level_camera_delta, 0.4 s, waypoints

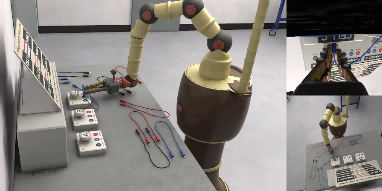R -246 853 1579, -86 5 -51, 51 1 -86, 11. Base. Camera 1736, 4 48 88, 100 -8 0

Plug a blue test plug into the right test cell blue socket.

R501509499500500499489 B500500500
